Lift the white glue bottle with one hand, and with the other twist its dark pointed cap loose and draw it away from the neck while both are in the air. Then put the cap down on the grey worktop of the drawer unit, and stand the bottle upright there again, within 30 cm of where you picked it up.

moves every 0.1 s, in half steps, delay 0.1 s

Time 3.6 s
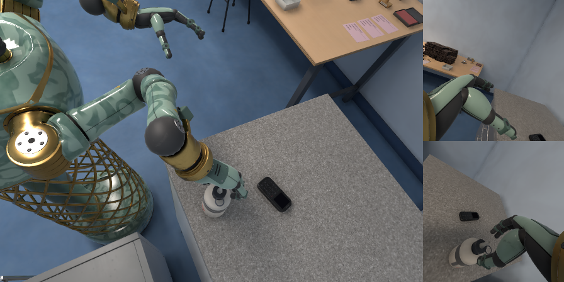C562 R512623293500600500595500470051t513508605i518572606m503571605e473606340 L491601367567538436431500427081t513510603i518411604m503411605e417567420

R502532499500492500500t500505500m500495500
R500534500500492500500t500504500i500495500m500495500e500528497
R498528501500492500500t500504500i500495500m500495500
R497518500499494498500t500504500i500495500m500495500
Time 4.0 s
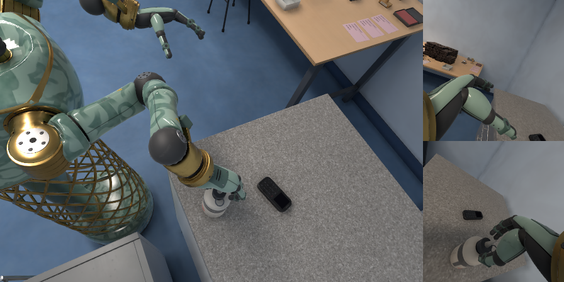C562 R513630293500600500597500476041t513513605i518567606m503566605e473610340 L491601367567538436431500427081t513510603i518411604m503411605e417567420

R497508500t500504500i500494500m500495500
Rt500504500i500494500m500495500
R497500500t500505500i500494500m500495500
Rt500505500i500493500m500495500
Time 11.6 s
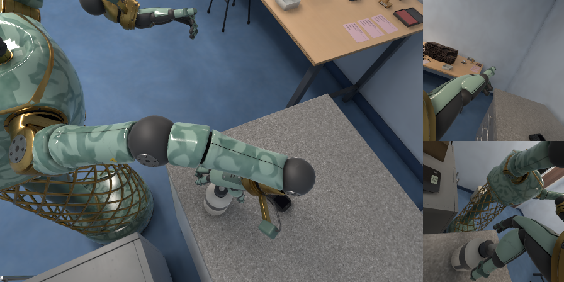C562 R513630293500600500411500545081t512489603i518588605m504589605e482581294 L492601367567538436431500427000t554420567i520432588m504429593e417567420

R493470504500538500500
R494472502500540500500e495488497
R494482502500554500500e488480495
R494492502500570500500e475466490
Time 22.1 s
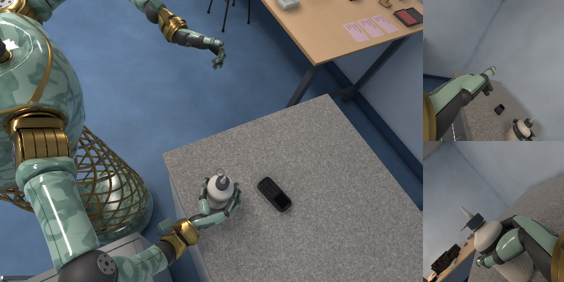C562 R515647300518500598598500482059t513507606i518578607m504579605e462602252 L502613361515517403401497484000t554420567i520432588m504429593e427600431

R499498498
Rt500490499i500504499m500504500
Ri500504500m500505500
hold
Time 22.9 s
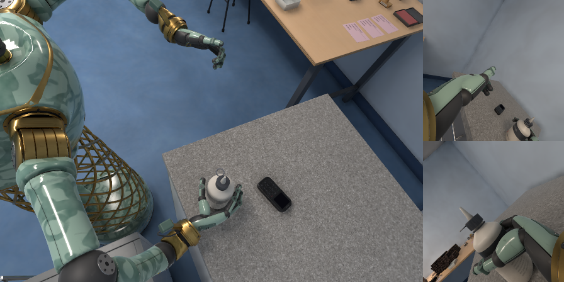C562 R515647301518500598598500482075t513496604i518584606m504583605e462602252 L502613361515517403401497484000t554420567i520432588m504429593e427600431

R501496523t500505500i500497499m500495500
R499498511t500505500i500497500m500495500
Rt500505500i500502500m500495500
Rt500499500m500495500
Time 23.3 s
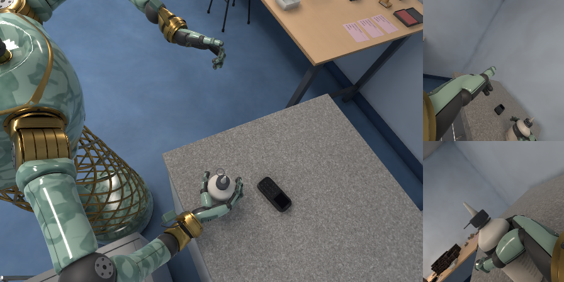C562 R517647305518500598598500482064t513502604i518579606m504577605e461604252 L502613361515517403401497484000t554420567i520432588m504429593e427600431

Rt500498500m500495500
Rm500495500
Ri500501500m500495500
Rm500495500
Rm500495500
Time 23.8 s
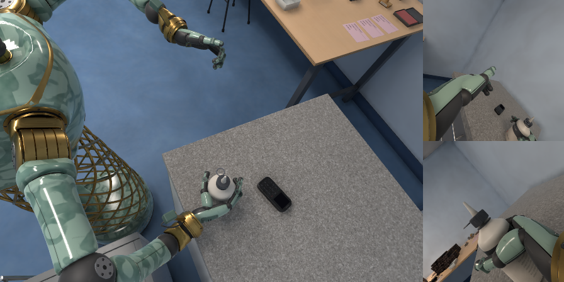C562 R517647305518500598598500482064t513501604i518583606m504571605e461604252 L502613361515517403401497484000t554420567i520432588m504429593e427600431

Rm500495500
Rm500495500
Rm500495500
Rm500495500
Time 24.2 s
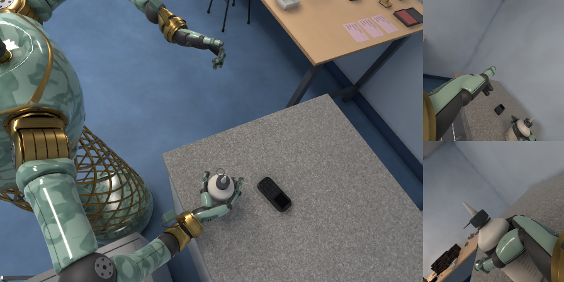C562 R517647305518500598598500482062t513501604i518584605m504565605e461604252 L502613361515517403401497484000t554420567i520432588m504429593e427600431

Rm500495500
Rm500495500
Rm500495500
Rm500495500
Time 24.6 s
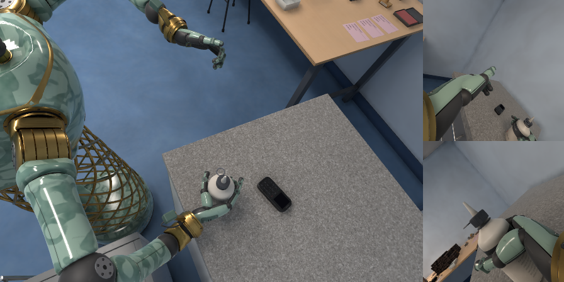C562 R517647305518500598598500482059t513500604i518584605m504559605e461604252 L502613361515517403401497484000t554420567i520432588m504429593e427600431

Rm500494500
Rt500507501i500496501m500498499
Rt501525499i499484502m500494497 L497500500
Rt502541493i499473501m500489495 L496502498499500498500
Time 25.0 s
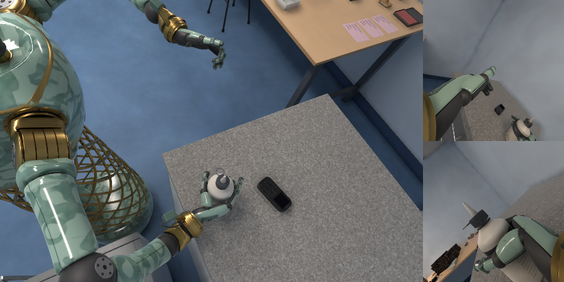C562 R517647305518500598598500482056t513501605i518583606m504554606e461604252 L502613361515517403401497484000t554420567i520432588m504429593e427600431

Rt503542489i499473499m500486493 L496504498
Rt502535491m500484493 L497504500497500500500
Rt502530492m500484492 L499504498
R495490504500498500500t501528493i500485499 L499504498499500498500
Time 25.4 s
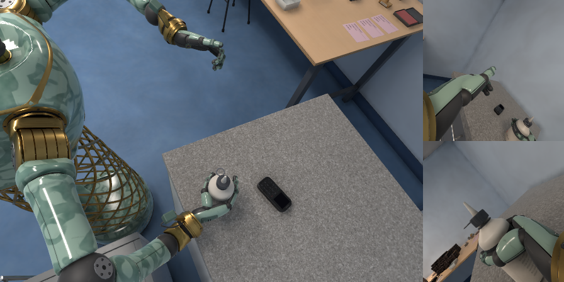C562 R517647304518500598598500482032t514516603i517569606m503553604e461604252 L502613361515516402401498485000t554420567i520432588m504429593e427602431

R494480508500494500500i500487500 L499502498497500497500
R490468519500486500500 L496502498
R485462534500478500500 L494504500
R479460552499472498500 L494502500499500498500
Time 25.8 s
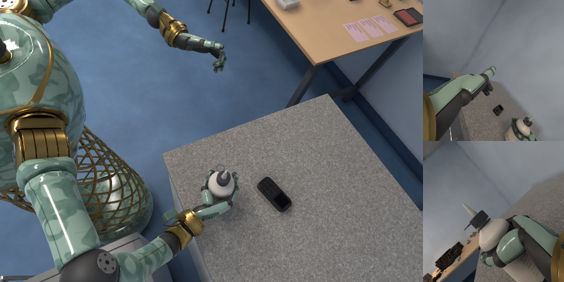C562 R516644306513500599599500487033t512515603i517569607m502553604e463600253 L503614360515514402401498485000t554420567i520432588m504429593e428604431

R475462566499468498500i500485500m503488495 L495502497496500498500
R473470576500468500500 L496504495
R473478579500468500500e516514510 L497504497
R473482579499470498500t503530493i499484499m500490496 L497504497499500498500
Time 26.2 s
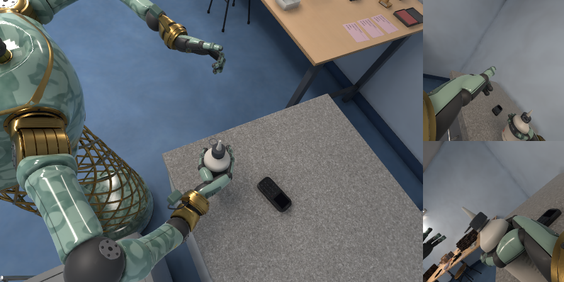C562 R511637320491500600600500509032t512515603i518569607m504550603e466595256 L502615359515512402401499485000t554420567i520432588m504429593e428606431

R473484579499472498500 L495504497
R472488582500472500500 L495504497499500498500
R472490584500472500500 L495504497
R472492584499474498500 L495502497496500498500
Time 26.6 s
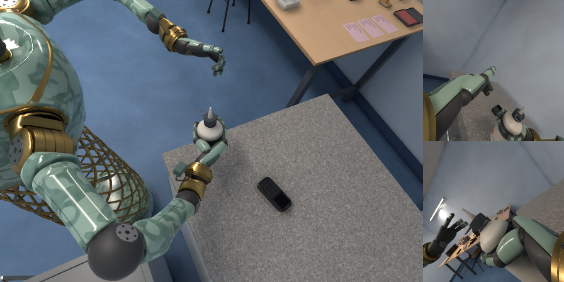C562 R506634336471500596596500529032t512514603i517568607m504550603e473596262 L503616359515512402401499485000t554420567i520432588m504429593e428608430

R474492583499476498500 L495502497
R474494577500476500500 L493502495
R476496571500478500500e529504562 L495502494
R482496555500484500500t504531492i500487499m500491496 L496502495499500498500
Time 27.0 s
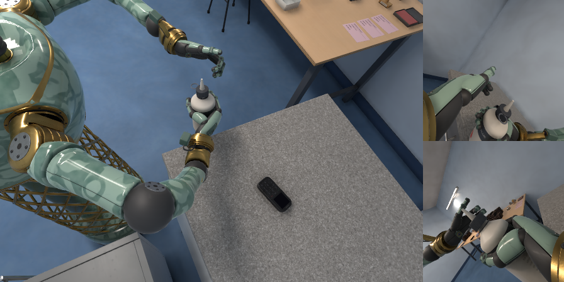C562 R500632356451500587587500549032t512514603i517568607m504550603e482594277 L502616358515510402401500484000t554420567i520432588m504429593e428610430

R487496537499490498500 L495500497
R493498519
hold
hold
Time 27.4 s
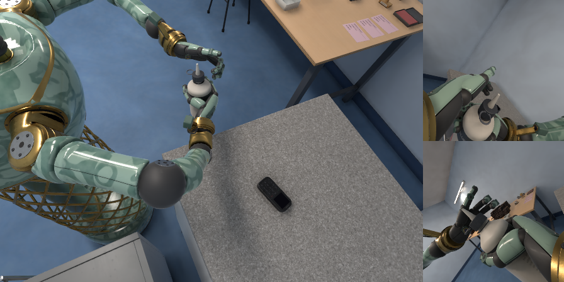C562 R497632365443500582582500557031t512515603i517567606m504550603e485594284 L502617357515509402401500485000t554420567i520432588m504429593e429611430

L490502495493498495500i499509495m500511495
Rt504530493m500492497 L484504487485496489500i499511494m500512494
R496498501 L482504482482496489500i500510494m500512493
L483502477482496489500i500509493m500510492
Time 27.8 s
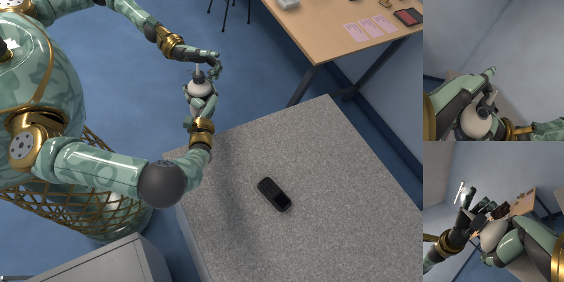C562 R497632364443500582582500557031t512515603i517567606m504550603e485594284 L501617356517505402401502483000t554420567i519437586m504434591e428618429

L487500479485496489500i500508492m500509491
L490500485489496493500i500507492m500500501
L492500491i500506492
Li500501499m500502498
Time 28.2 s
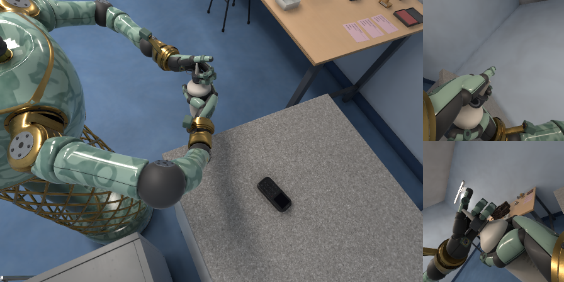C562 R497632365444500583583500556031t512515603i517567606m503550603e485594284 L499617351520491402402508479000t554420567i519449576m504447582e427630425

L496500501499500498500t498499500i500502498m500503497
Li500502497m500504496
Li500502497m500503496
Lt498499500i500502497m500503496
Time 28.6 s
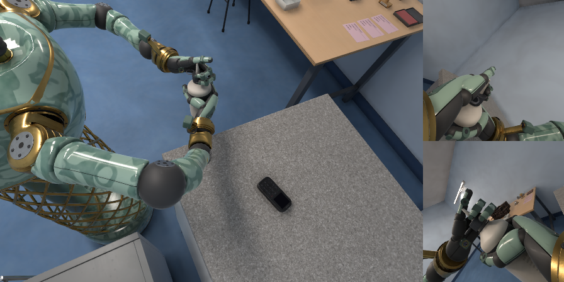C562 R497632365444500583583500556031t512515603i517567606m503550603e485594284 L499617351520490403403508479000t553419567i519452572m504447582e426632424

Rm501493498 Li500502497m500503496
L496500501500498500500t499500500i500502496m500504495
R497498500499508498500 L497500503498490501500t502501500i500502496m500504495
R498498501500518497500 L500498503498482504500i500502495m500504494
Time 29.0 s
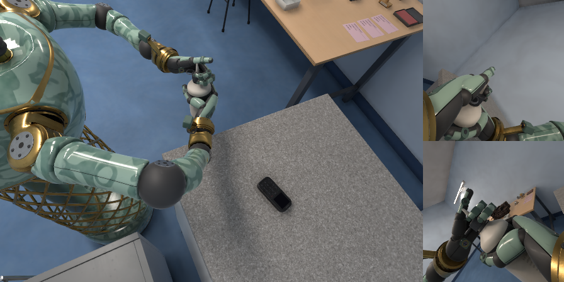C562 R497632365444500583583500556031t512515603i517567606m504551604e485594284 L499617351521490403403508479000t552419567i519455568m504450579e426632424

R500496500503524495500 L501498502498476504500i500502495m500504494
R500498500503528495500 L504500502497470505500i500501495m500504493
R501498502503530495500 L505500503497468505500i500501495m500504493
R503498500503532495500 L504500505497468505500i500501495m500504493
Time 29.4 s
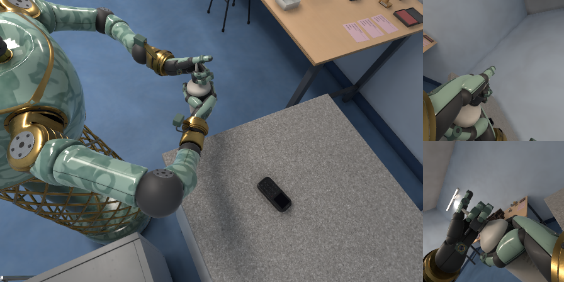C562 R498632365458500591591496542032t512515603i518567606m504551604e484596280 L500616350537489408407505463000t554419566i519457563m504455576e427634421

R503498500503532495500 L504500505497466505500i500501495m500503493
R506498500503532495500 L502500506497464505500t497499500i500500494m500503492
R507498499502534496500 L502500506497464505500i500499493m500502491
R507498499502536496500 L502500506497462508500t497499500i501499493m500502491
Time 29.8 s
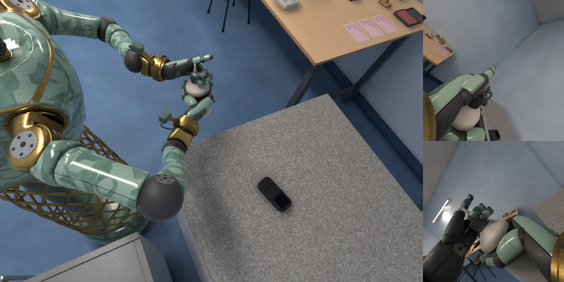C562 R499632366477498597597492523032t513514603i518566606m504550604e485599280 L503616351555488417417501445000t554419567i518463560m504461574e429638416

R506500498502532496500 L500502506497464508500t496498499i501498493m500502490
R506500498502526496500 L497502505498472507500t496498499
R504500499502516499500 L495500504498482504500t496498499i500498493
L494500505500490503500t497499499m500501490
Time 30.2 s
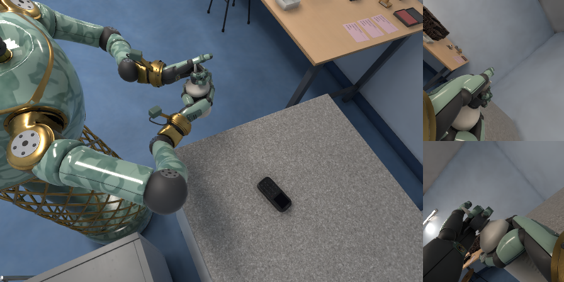C562 R501632366496496600599488503032t513514603i518566606m504551604e486602284 L505616352570488430429497429000t549417566i519464557m504464572e432640409

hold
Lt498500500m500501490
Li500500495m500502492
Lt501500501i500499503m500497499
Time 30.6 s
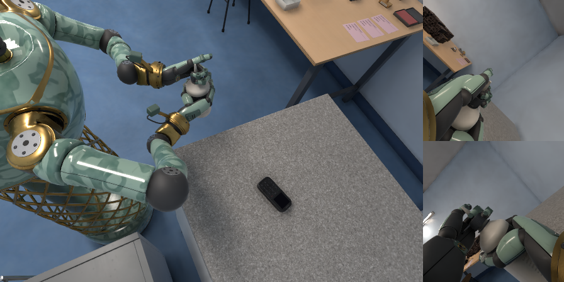C562 R501632366499496600599488500032t513514603i518566606m504551604e486603285 L505616352573488432432496427000t546416565i519464556m504465571e432641408

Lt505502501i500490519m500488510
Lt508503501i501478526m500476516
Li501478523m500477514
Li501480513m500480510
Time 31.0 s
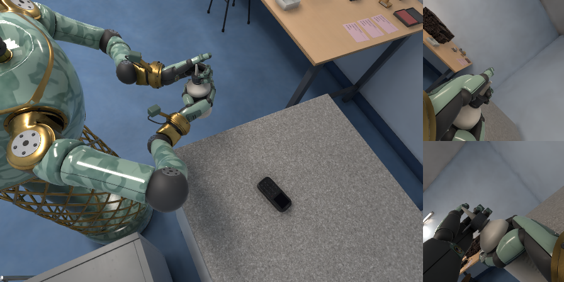C562 R501632366500496600599489500032t513514603i518566606m504551604e486603284 L505616352573489433432496427000t551418567i519452578m504450584e432641408

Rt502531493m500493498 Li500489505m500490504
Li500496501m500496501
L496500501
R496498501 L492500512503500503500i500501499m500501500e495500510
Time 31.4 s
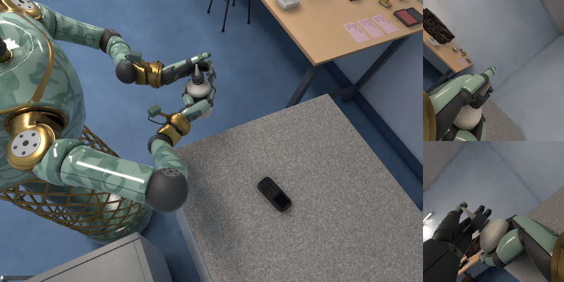C562 R501632366499496600599489500032t513514603i518566606m504551604e486603284 L505616353573489433432496426000t554419567i519438586m504436590e432641408

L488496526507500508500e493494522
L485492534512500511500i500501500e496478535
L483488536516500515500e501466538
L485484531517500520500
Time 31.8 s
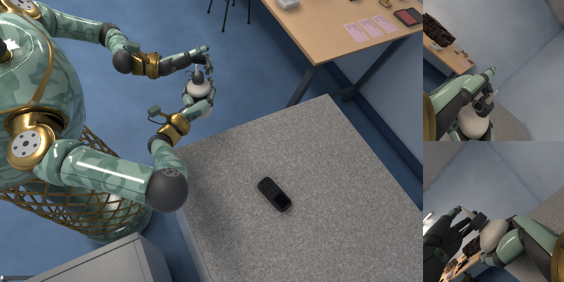C562 R501632366499496600599489500032t513514603i518566606m504551604e486603284 L503616358574499433433496426000t554419567i519439585m504437590e431639413

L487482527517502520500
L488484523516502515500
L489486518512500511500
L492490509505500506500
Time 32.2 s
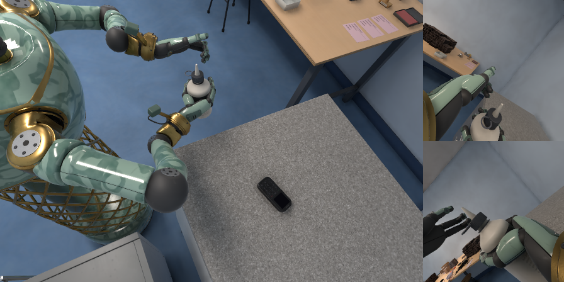C562 R501632366499496600599489500032t513514603i518566606m504551604e486603284 L501613363572515433432496427000t554419567i519439585m504437590e432630420

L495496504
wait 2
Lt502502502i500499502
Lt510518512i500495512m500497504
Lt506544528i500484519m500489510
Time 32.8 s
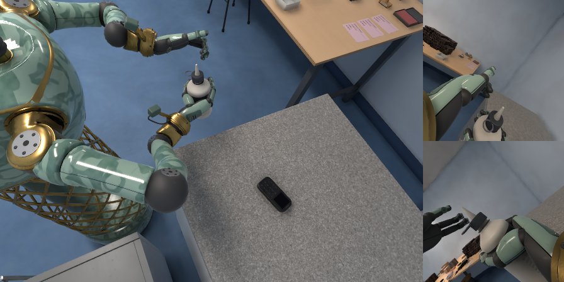C562 R501632366499496600599489500032t513514603i518566606m504551604e486603284 L500612365572519433432496426000t554420567i519439585m504437590e432628421

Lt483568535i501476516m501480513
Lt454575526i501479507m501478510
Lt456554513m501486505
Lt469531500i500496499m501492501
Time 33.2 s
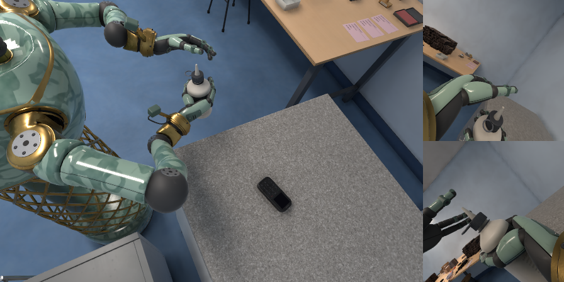C562 R501632366499496600599489500032t513514603i518566606m504551604e486603284 L500612365572519433432496426051t546480603i520415605m505419604e432628421

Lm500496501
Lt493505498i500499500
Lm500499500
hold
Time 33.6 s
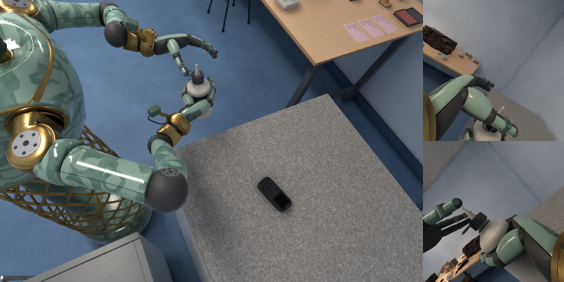C562 R501632366499496600599489500032t513514603i518566606m504551604e486603284 L500612365572519433432496426081t515510603i520411604m505410605e432628421

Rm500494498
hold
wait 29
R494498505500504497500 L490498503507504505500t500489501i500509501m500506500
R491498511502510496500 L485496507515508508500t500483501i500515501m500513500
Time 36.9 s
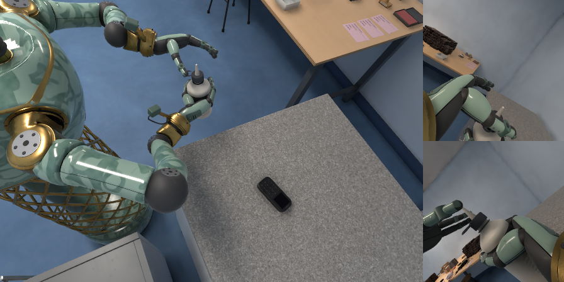C562 R501632366500496600599488500032t513514603i518566606m504551605e486603284 L500612365571520433432496427081t513510603i520411604m505410605e432628421

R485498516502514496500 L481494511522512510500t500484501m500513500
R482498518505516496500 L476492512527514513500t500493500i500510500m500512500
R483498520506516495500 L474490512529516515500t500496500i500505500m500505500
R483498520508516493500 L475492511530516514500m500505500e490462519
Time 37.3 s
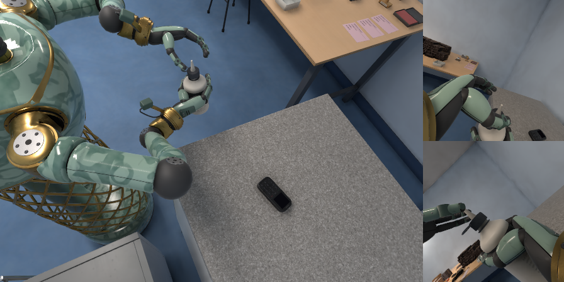C562 R499631369510492599598486489032t513514603i518566606m504551605e488606290 L496611367562538432426502433056t513494604i520427605m505425605e431620426

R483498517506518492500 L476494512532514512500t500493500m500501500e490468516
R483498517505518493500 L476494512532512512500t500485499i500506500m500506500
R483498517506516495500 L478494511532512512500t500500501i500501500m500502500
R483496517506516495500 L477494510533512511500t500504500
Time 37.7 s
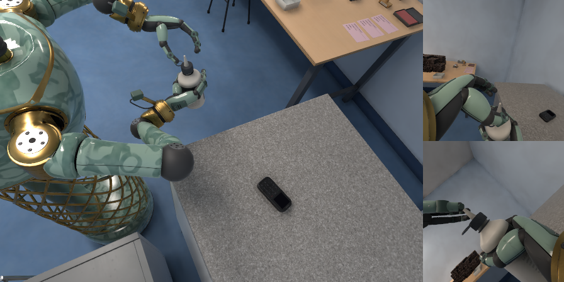C562 R496631373523487596595481475032t513514603i518566606m504551605e488613300 L491611370551559437419509443043t513485604i520431605m505429605e429611430

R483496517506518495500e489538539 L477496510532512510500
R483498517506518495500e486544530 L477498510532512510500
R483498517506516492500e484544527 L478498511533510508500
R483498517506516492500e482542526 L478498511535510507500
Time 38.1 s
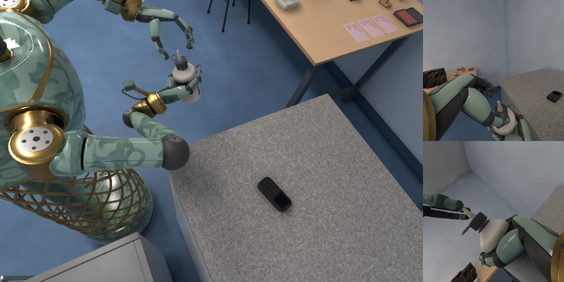C562 R494630377535481592590479461032t513514603i518566606m504551605e486621309 L486611373541577450413516453050t513492604i520430605m505430605e428603431

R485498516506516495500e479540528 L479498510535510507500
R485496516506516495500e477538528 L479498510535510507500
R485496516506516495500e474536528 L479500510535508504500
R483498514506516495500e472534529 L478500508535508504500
